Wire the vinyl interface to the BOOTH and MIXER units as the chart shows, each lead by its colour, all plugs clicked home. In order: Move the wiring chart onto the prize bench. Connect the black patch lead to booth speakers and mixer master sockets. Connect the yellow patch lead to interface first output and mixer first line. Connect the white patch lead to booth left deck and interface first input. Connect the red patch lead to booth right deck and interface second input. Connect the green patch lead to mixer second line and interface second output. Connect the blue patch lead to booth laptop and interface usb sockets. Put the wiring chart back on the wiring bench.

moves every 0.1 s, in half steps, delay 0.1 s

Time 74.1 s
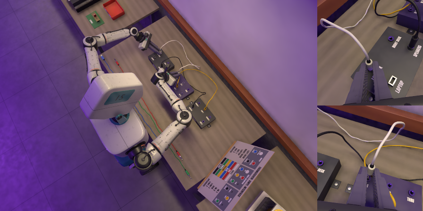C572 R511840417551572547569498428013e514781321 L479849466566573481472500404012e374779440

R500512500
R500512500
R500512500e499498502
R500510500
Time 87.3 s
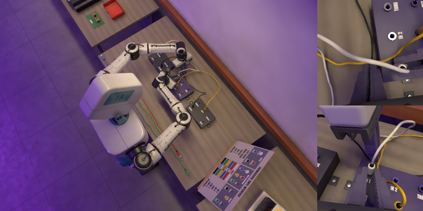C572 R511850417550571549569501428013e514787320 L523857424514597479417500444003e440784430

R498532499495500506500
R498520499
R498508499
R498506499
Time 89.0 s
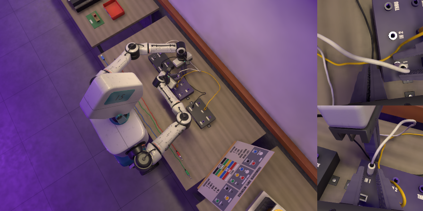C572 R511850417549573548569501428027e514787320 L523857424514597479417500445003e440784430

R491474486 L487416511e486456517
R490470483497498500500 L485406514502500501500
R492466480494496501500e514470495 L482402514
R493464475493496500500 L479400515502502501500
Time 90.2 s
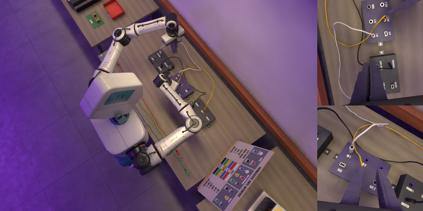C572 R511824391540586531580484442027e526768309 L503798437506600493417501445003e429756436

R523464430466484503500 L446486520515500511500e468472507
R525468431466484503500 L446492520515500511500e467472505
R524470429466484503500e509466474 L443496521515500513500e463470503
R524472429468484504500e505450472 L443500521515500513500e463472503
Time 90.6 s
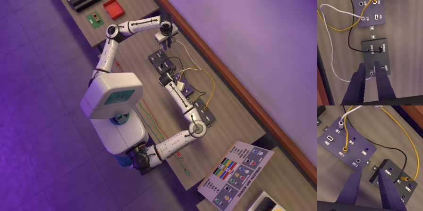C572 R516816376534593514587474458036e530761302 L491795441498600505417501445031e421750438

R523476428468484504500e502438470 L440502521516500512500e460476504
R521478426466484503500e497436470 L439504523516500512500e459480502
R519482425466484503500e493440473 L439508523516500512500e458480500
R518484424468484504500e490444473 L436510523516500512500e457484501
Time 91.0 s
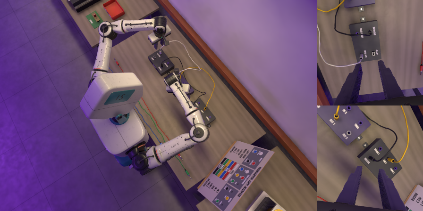C572 R521811359532595495592468478036e530749295 L478796446489598517417501445036e412745439

R516486423468484504500e489448475 L435510525516500512500e457486501
R517490421468484504500e488450476 L434514524516500512500e460490501
R514494422468484504500e488460479 L432516525516500512500
R514496422466484503500e488468482 L430518526518500513500
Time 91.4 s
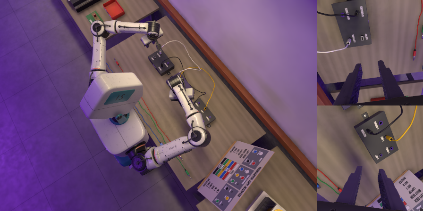C572 R524808344531593478594467495036e528737288 L465799451482594528416501445036e402742439

R513498421466484503500e486466482 L429522527518498513500
R511500419468484504500e483464483 L429524527518498513500
R510504418468484504500e492478484 L427526526517500514500
R510510421469484502500e493486490 L427528526519500514500
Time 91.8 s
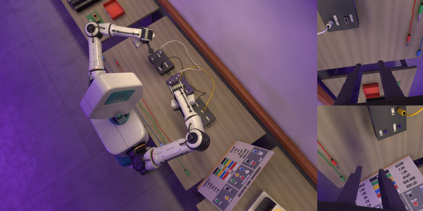C572 R527808326533586460595471516036e525729284 L449803457474587541417501445036e392746440

R510514424469484502500e491486496 L429532527519500514500
R509518425466484503500e497496500 L430534526518500513500
R507526431466484503500e506512509 L434540524518500513500
R507534436468484504500e509520514 L436546523518498513500
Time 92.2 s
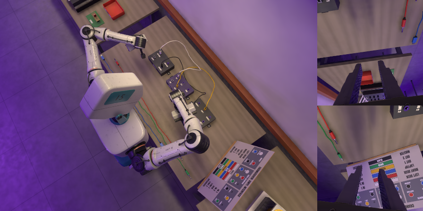C572 R529812307538573443591481536036e524727282 L431811464465576554416501445036e382753441

R505540445470484503500e511528523 L442548520518498513500
R501546454472484502500 L448550517516500512500
R500552466474486501500 L458552514513500509500
R499554474479488502500 L467552511511500508500e496532502
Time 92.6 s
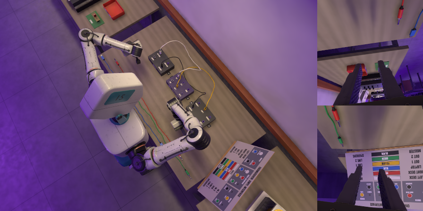C572 R530821295544559433586493550036e526733287 L418823468458565563417500445036e376760441

R499550484483492503500 L477546508510500507500e498528503
R499540492489494502500 L485536504506500505500e505516504
R498522496494496501500 L493518503e502506501
R498508499 L497506500e503502500
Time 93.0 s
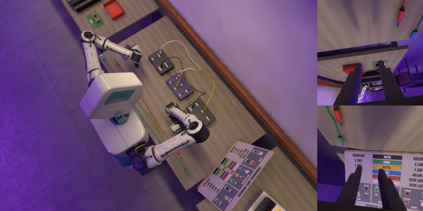C572 R530831292548551429583500556036e528742296 L414832469455559567417500445036e376765441

Le498504499
hold
hold
hold
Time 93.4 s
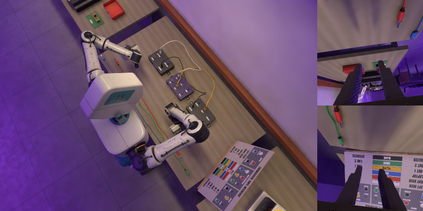C572 R530832292548552429583500556036e528743296 L414832469455559567417500445036e375766441

hold
B496500500
B484500500
B468500500
B457500499
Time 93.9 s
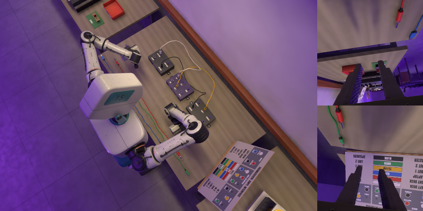C572 R529832291548552429583500556036e525743295 L413832469455559567417500445036e373766440

B454500499
B460500500
B473500500
L503502502
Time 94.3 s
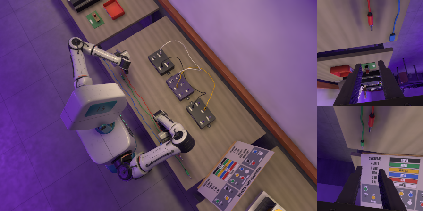C572 R511831280548552429583500556036e509743284 L395832458456559568417500445036e357766429

hold
hold
hold
hold
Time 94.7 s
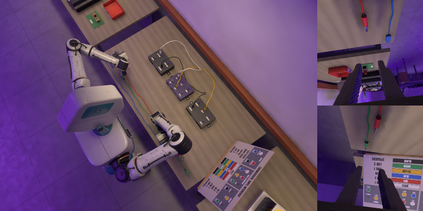C572 R510832279548552429583500556036e507743283 L394832457456559567416500445036e355766428

hold
hold
R500528500 L500528500
R500558500 L498556499e520518507
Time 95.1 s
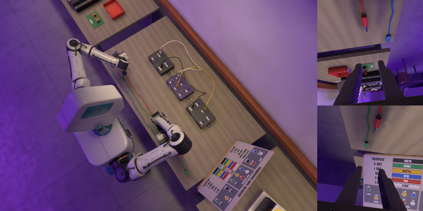C572 R510832279548552429583500556036e507743283 L394832457456559567416500445036e355766428

R502570501 L498568499
R500566503 L500566500500500500500
R499556502 L501556498
R500544500e503520507 L500544497e515520503
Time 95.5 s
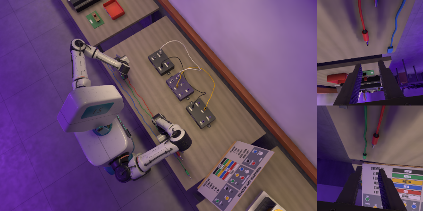C572 R510845279548551428583500555036e508754288 L393846457455558568417500445036e361769430

R500526500e499518509 L498524499e505516503
L500508500e498508499
Le497498500
hold
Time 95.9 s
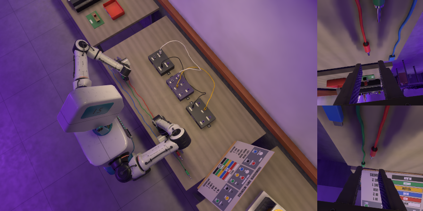C572 R509851279548551429583500556036e508759290 L393852456455559568417500445036e363772430

R500500500
hold
hold
R502512501500500500487 L500510500500500500486
R500524503500502500500 L502522501
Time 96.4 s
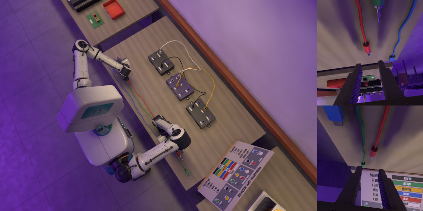C572 R509852279548552429583500556036e508759290 L393852456455559567417500445036e363772430

R500528503 L500528503
R502528501 L502528501
R500526500500500500500 L500526500
R499524502 L500524500
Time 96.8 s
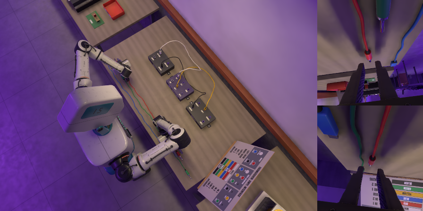C572 R510857279547551428584500555023e508764291 L393857457455559567417500445022e366774431

R499520502 L500520500
R500516500 L500516500
hold
hold
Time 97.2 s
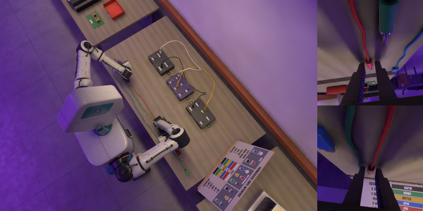C572 R510862279547551428584500555023e508768292 L393862457455559567417500445022e368775431

R502502501500500500477 L500500500500500500478
hold
hold
hold
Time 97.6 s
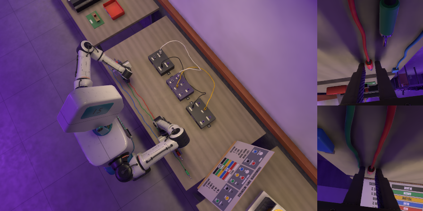C572 R510862279547551428584500555023e507768293 L393862457455559567417500445022e368775431

hold
hold
hold
hold
R501474508508502503500 L508472499495498497500
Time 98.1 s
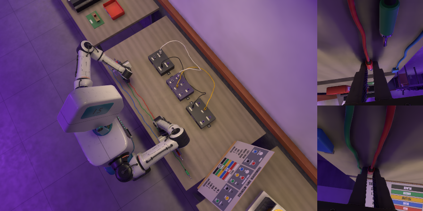C572 R510862280547551428584500555013e507768293 L393862457455559567417500445013e368775431

R503444520514504505500 L518442496490498490500
R503422530519504508500e510412458 L526422494486496485500
R504414540522504511500e507404446 L535416493483494483500
R504414552528506513500 L545418493478494479500
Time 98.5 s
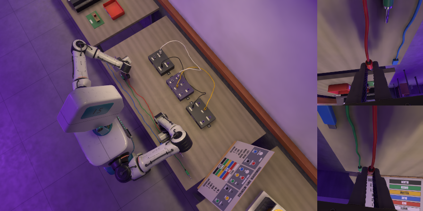C572 R510849285543562434585498553013e509756287 L398849456460568561418502443013e361771430

R506420561530506514500 L550420492475494477500
R507428566532506513500 L555428492473494476500
R506440571534508514500 L557440492473494476500
R506450573534506514500 L559450493473494476500
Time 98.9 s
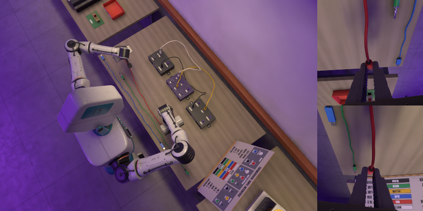C572 R511833297534578447587495549013e510740273 L408833454469583546421505439013e354767428

R505456575532506513500e499482470 L559456493474494474500
R506462578534506514500e499488477 L560462491474494474500
R506468581534506514500e502496480 L562466493474494474500
R507472583534506514500 L566470493474492474500
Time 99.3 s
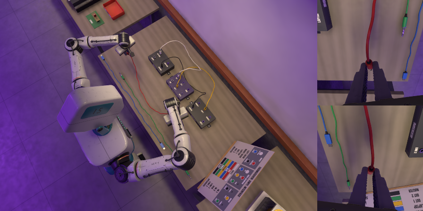C572 R513822316520593471591493542013e510736265 L423822452487596524426506433013e357763428

R507474586534506514500 L568474495474492474500
R506476591534506514500 L570478496474494474500e526486504
R508480595535506513500 L572480495474494474500
R509484600535506513500 L578482497474494474500
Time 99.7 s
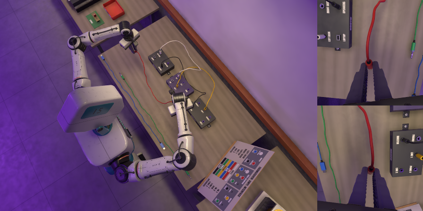C572 R514816336508600495593494536013e511738264 L439816451506600503431506428013e362761429

R512488607537506514500e505522521 L583488498474494474500
R513496613534506514500e503526534 L586496500476494475500
R513502615532506513500e502536541 L586502503476494475500
R516510615531506512500e501542547 L586510503477494476500
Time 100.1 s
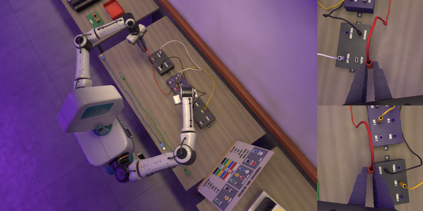C572 R517814360498598520595496530013e512744270 L457814450524596484435504424013e371760431

R517516613529506511500e497546552 L586518503481494479500
R515528609526504509500e490550555 L585526502482494480500
R511540604524504507500 L580538498483494483500
R508550595523504506500 L573550494486496485500
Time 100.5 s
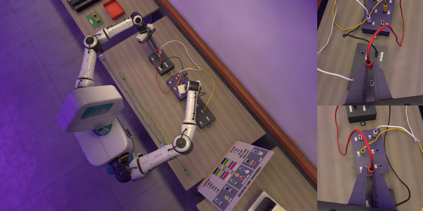C572 R520819384490591540597499526013e511754282 L476819450539587470439501421013e384763431

R508558582518504506500 L566560491489496487500
R505562562512504504500 L552562486491496491500
R499562543507502500500 L536560484496498495500
R497556528 L524552487500500497500
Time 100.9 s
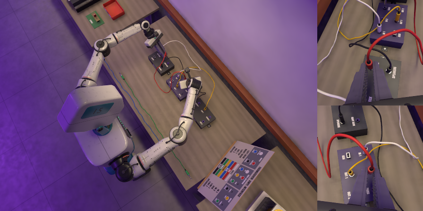C572 R522831401487586550597501523012e506767295 L490832448547581464441499419013e396772429

R497544515503500500500 L515542489500500497500e512514497
R497524508 L507524493
hold
R500500500
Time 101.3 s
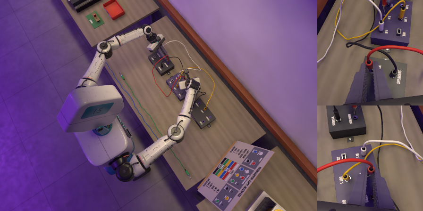C572 R521839404487585552597500523013e503774299 L493840446548580464441499420013e399776428

hold
hold
hold
hold
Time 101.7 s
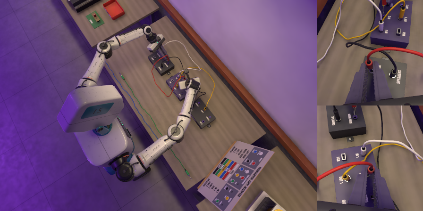C572 R521839404487585551597500523013e503774299 L492840446548580464441500419013e398776428

hold
R497506500494500498500 L501504498502500501500
R493512500490500497500 L501508498
R494512501 L500512500
R500512500497500500500 L500512500
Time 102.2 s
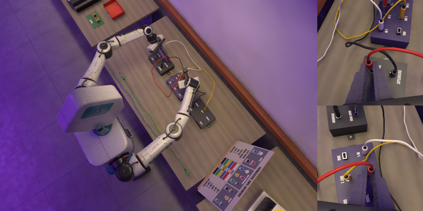C572 R520841404488587548597500524013e501774302 L493841446548581465441500419013e399776428

R501512498 L501510498
R500512500 L500510500
R500510500 L500510500
R500508500 L500508500
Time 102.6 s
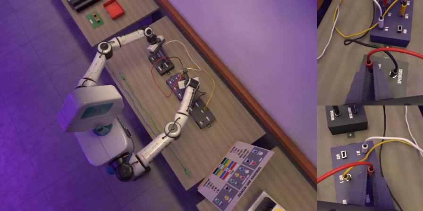C572 R520843404488587547597501523013e500775303 L493843446548581465441500420013e399777428

R500504500
hold
hold
R500512500 L500512500
